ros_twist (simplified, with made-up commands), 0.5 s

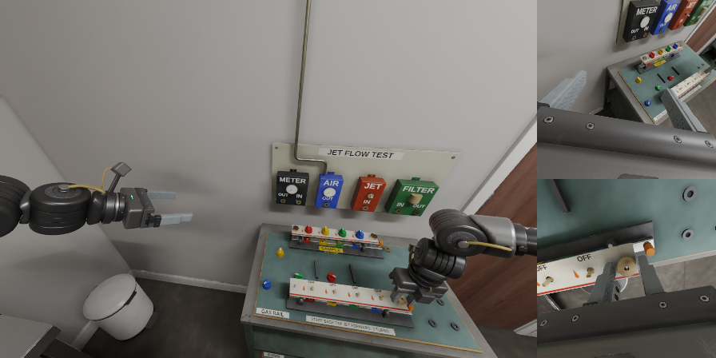R 334 -445 116, 0 0 -100, -28 -96 0, 35. L 535 181 387, 48 -73 -49, -83 -56 1, 110. Base. Camera 139 -12 714, 83 -11 -55, -14 -99 0

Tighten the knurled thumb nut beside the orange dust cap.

right_twist: {linear: {x: 0.000, y: 0.000, z: 0.002}, angular: {x: 0.00, y: 0.00, z: 2.09}}
right_gripper: {position: 0.035}
left_twist: {linear: {x: 0.000, y: 0.000, z: 0.000}, angular: {x: 0.00, y: 0.00, z: 0.00}}
left_gripper: {position: 0.110}
cmd_vel: {linear: {x: 0.000, y: 0.000}, angular: {z: 0.000}}
